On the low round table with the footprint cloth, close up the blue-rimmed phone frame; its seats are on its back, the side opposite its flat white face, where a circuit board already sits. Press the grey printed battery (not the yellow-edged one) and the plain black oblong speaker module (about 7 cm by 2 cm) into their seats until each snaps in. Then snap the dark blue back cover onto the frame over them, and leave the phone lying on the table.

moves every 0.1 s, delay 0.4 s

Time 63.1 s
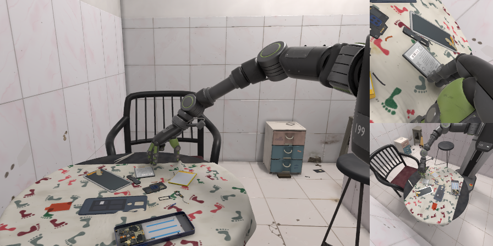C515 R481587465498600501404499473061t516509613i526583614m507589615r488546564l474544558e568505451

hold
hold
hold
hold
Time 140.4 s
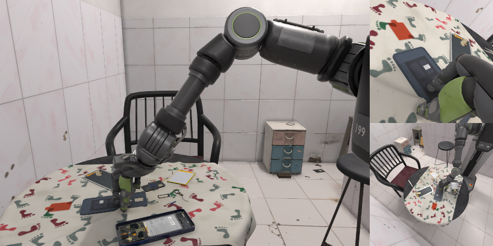C515 R457590400486598484437504578014t516529613i518570613m506550571r488546564l474544558e532489406

Rt500496500i499506500
R500504501t500498500i499506500
R500504501t500495500i498510500
R499504502t500498500i498509500
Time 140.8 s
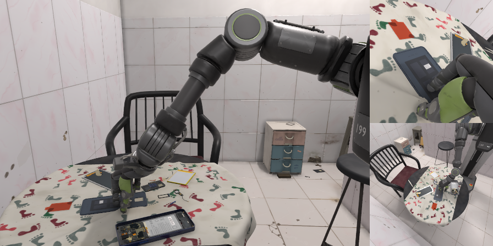C515 R457591400486598484437504578015t516529613i519569613m506550571r488546564l474544558e532490406

Rt500494500i498514500
R499504503t500498501i498512500
Rt501494500i498518499
R499504503t500498500i498517499
R500504503500500499500i498516499
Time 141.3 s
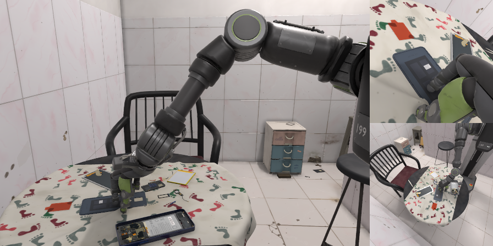C515 R457591400486598484437504578018t516525613i518569613m506550571r488546564l474544558e532490406

Ri499513498
R501504502
Ri499505499
Ri499503499
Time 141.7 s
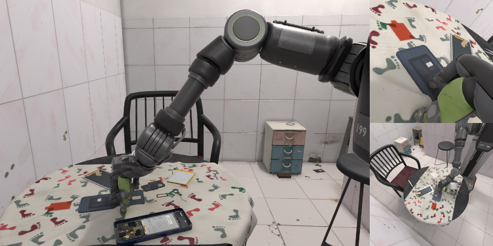C515 R456591401486598484437503578028t516522613i517581613m506550571r488546564l474544558e532490406

Rt501516497i501487501m500500499r500500499
Rt503533489i504468497m500499497r500500497l500500498
Rt506546477i508454488
Rt499489502i500503500m500500501r500500501l500500501
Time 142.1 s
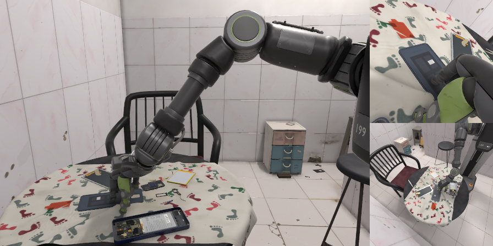C515 R456591401486598484437504578031t517521613i516585612m506550571r488546564l474544558e532490407

Rt497474508i497522502
Rt498474508i497522502
Ri498515500
hold
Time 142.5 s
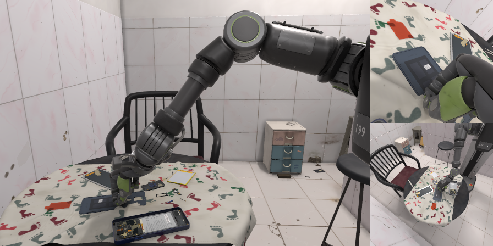C515 R456591402486598484437504578000t518548605i520558611m506549569r488546561l474544556e532491407

hold
hold
Ri499505500
hold
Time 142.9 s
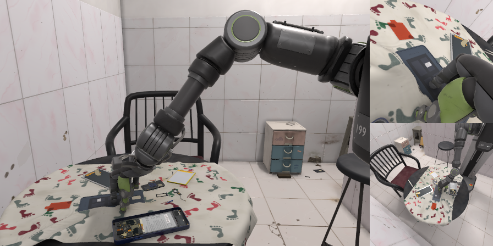C515 R456591401486598484437503578025t516523613i517577613m506550571r488546564l474544558e532490406

hold
hold
hold
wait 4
Rt500500501i500502500
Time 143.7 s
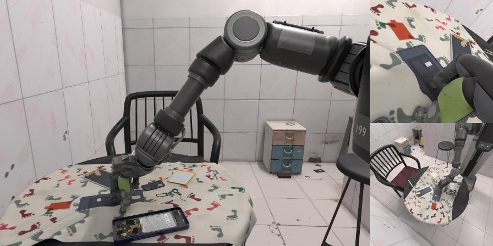C515 R456591401486598484437503578026t516522613i517579613m506550571r488546564l474544558e532490406

hold
Ri500501500
Rt500499500i500502500
R501505500501500500500t499496500i499504500
R501506499503501502500
R502506499503501502500t499496500
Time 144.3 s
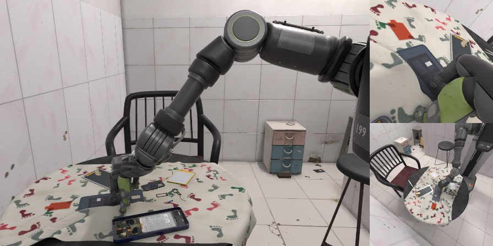C515 R456591401486598484437503578027t516522614i517580613m506550571r488546564l474544558e532490407

Rt500497500i500501500
Rt500494500i500502500
R502507498501500500500t500495500i500499500
Rt499491500i499502500
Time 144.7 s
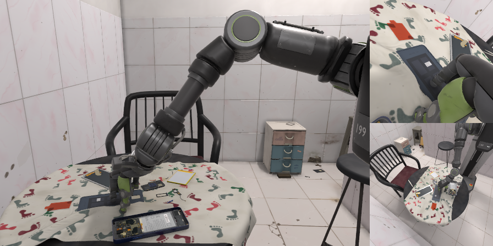C515 R456590402484598486438501578029t516521613i517581613m506550571r488546564l474544558e532490405

R503506497i500501500
R503506497t499487501i500504500
R503506496t499488501i500501500
R503506496501500500500t499483501i500504500
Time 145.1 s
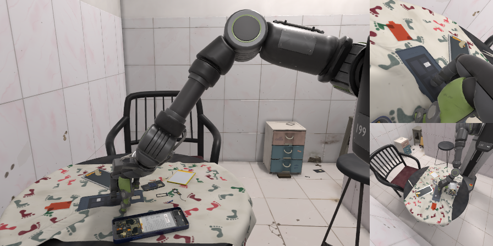C515 R456591401484598486438500578028t517521612i517581613m506550571r488546564l474544558e532490405

R503506496t499486501i500501500
R504506496t499480500i500505499
R504507495t498484500i499501500
Rt498479499i500505499
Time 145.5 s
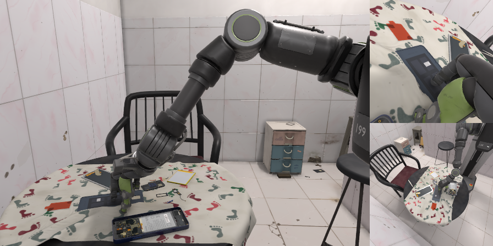C515 R457591401483598487438500578031t517520613i517584613m506550571r488546564l474544558e532490405

R504507495t498481498
hold
Rt498487498
Rt498492499
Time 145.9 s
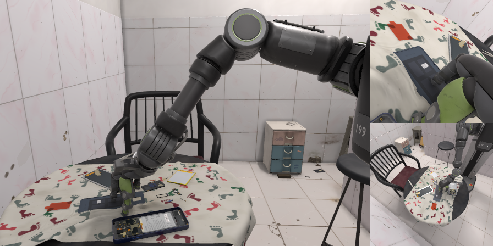C515 R457590401483598487438500578040t517512613i517585613m506550571r488546564l474544558e532490405

Rt498495499
Rt498497499
Rt498499499
Rt498501500
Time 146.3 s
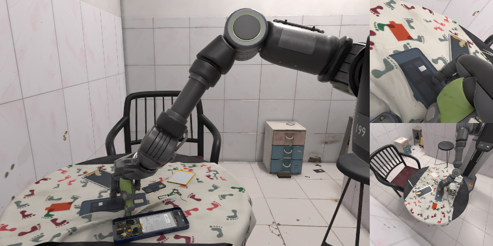C515 R457591400483598486438500578052t517501613i517589612m506550571r488546564l474544558e532490405

Rt498502500
Rt498504500
Rt498505500
Rt498506501
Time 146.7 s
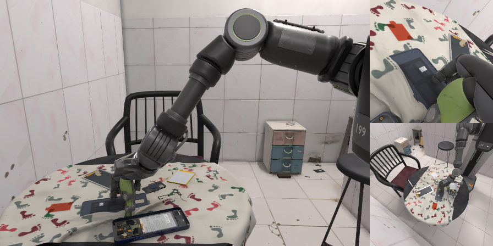C515 R457591400484598486438501578052t516502612i517589612m506550571r488546564l474544558e532490405

Rt499507501
Rt499508501
Rt499509500
Rt499509500
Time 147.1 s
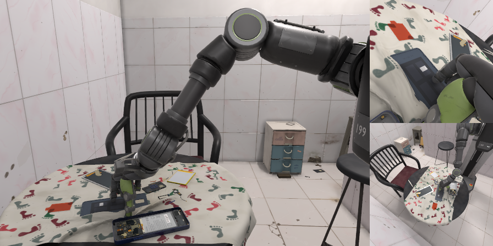C515 R458591399484598486438501578050t516504612i517589612m506550571r488546564l474544558e532490405

Rt499510500
Rt499511500
Rt499512500
hold
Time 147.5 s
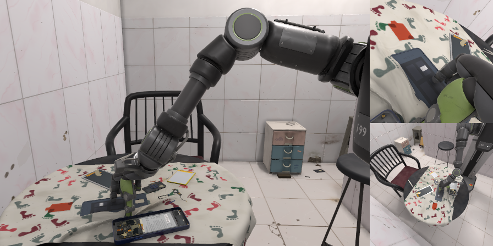C515 R458591399484598486438501578049t516505613i517589612m506550571r488546564l474544558e532490405

R500501502t500513500
R500495502t500514500
R500489502t500512500
R500483500t500503500
R498482493502498501500t501495501
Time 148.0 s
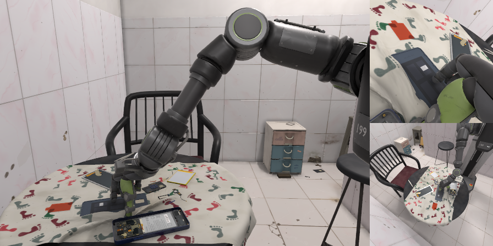C515 R458591399484598486438501578048t516506613i517589612m506550571r488546564l474544558e532489405

R495485485504494502500t501492500
R490488475506490502500
R487490468508487503500t500496500
R485491463509486503500
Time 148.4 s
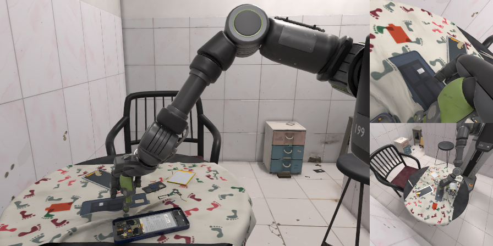C515 R458587400484598487438500578035t516518613i517589612m506550571r488546564l474544558e533486405

R485493462510485503500
R485493463509485503500e497506474
R485492464509485504500
R489493472507489503500
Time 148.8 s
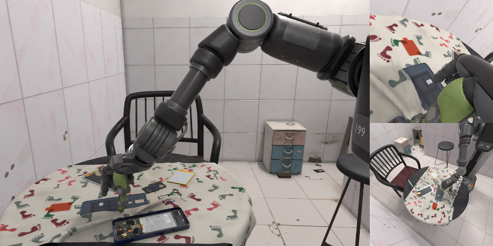C515 R454582390482598493428491569043t516511613i517589612m506550571r488546564l474544558e532486398

R494496484
R499499496501498501500
hold
hold
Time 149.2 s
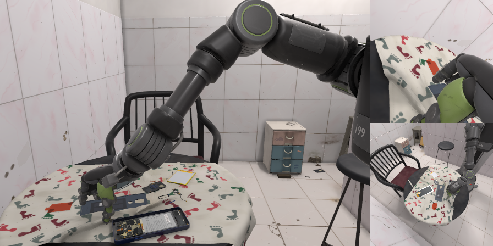C515 R448580376478598502416481551043t516510613i517589612m506550571r488546564l474544558e532488389

hold
R495507504500498500500
R491514509500497501500
R490518511501496501500
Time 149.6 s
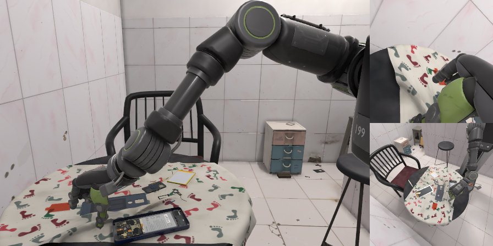C515 R447579374477597503415479548043t516510613i517589612m506550571r488546564l474544558e531488388

R492516508
R496513504500498501500
R499510500
R501506497
